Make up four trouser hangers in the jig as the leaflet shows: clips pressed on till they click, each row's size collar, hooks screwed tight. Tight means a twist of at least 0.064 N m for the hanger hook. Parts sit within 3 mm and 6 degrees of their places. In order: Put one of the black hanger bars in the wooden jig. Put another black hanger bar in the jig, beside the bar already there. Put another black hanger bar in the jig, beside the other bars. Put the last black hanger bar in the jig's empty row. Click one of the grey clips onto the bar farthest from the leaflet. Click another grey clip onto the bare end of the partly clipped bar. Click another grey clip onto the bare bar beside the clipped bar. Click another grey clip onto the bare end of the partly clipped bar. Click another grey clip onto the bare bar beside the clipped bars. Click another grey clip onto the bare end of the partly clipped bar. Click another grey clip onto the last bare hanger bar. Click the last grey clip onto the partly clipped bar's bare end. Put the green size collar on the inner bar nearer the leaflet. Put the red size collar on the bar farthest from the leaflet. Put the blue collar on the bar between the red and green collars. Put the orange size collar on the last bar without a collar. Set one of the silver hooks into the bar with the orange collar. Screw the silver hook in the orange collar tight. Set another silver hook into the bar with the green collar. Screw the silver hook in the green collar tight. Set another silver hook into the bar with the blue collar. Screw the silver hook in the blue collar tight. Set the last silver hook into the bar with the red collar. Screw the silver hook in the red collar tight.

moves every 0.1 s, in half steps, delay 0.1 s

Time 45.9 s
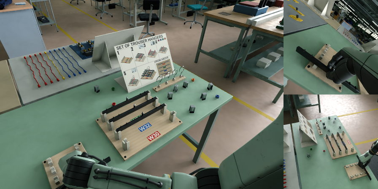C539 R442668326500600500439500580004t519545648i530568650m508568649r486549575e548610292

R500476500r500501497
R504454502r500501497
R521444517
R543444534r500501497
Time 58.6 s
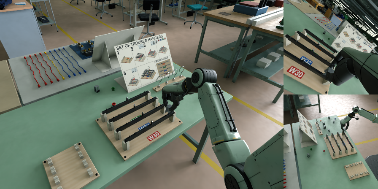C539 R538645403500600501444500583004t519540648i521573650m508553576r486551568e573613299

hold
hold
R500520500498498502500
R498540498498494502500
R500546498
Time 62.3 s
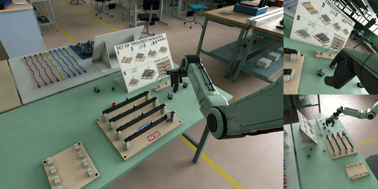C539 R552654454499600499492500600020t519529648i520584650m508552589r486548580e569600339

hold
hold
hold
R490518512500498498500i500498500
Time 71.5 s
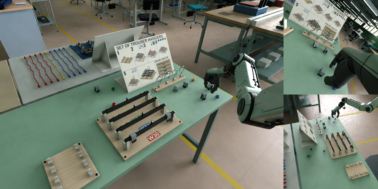C539 R605654454500600500466500594021t519528649i520584650m508552590r486548580e594594346

hold
hold
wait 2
R498500500
hold
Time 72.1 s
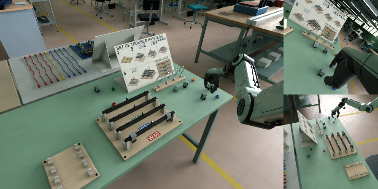C539 R605654454500600500466500594021t519528649i520584650m508552590r486548580e593594346

hold
hold
R488516510500506500500t500504500i500495500
R477536519500508500500t500505500i501494500
R481550515500506500500t500505500i501494500
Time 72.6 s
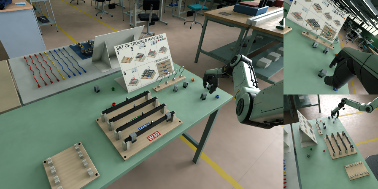C539 R603657456500600500469500595018t519530649i520582650m508552590r486548580e593594346

R492552508500504500500t500505500i501494500
R498542502t500504500i501494500
R500526500t500504500i501494500
R500512500t500504500i501494500
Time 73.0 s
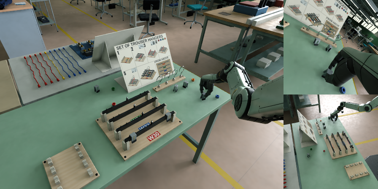C539 R601666457500600500471500596008t520536649i521574650m508552590r486548580e592592349

Rt500504500i500494500
Rt500503499i500496499
Rt501509497i501491496m500500497r500501497
R500502498t501515495i502486494m500499496r500500496
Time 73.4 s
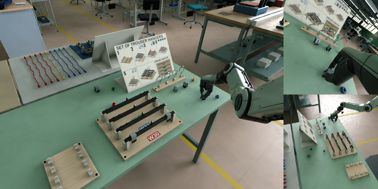C539 R601667457500600500471500596006t519537649i521571651m508552590r486548580e592591349

Rt501516495
Ri502486496m500500496r500500497
Rm500500496r500500497
Rt502514496i503485495m500500496r500500497
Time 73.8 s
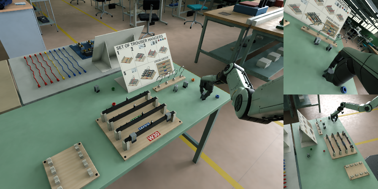C539 R601668457500600500471500596004t519539648i521571650m508552585r486549575e592592349

Rm500500496r500501497
Rm500500496r500501497
hold
R500496500m500500497r500501497
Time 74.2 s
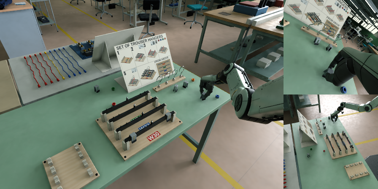C539 R601667457500600500471500596004t519538648i522571650m508552580r486550571e592592349

R500480500
R496462500m500501498r500501497
R480452489500498500500
R461452477500496500500
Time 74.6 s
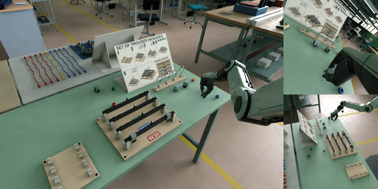C539 R600662457500600500471500596004t519538648i522571650m508552577r486551568e591593348

R435456464498492500500i501486495m500501499r500501500
R412458453498488500500
R400462446498488500500
R396464444498488502500
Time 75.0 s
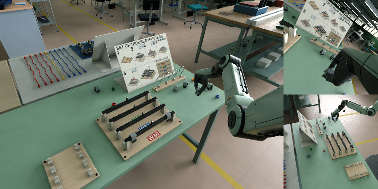C539 R585652448501600501465500594005t519538648i521571650m508554576r486551568e585600339

R394468442498488502500
R394472440498486502500
R392476440498486502500
R392478442498486500500
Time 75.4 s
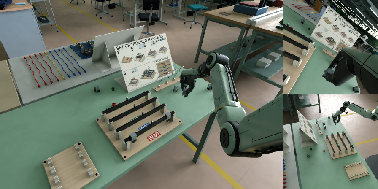C539 R562644436500600501456500590005t519538648i521571650m508554576r486552568e577606328

R390482442498486500500
R390486442498486502500
R400496444498488502500
R414504451500490502500
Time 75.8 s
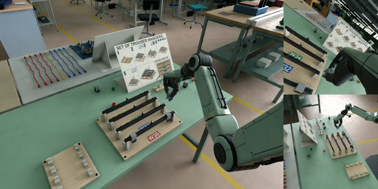C539 R538641423501600500447500585005t519538648i521571650m508554576r486552568e571609319

R443516468500492502500
R473522485
R490518494
hold
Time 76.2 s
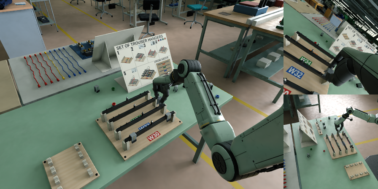C539 R527644417500600500444500583005t519538648i521571650m508554576r486552568e568610314

hold
hold
hold
R498520500498502500500
R498540498
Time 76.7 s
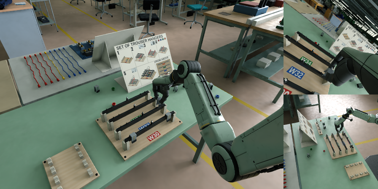C539 R527644417500600500444500583005t519538648i521571650m508554576r486552568e568610314

R498548498500502500500
R498544498
R500532498
R502520500
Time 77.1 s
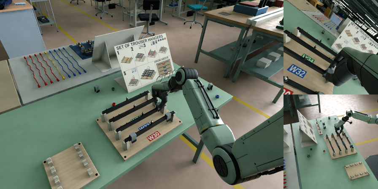C539 R527654416500600499445500583005t519538648i521571650m508554576r486552568e568611312

R502516500
R500514500
hold
hold
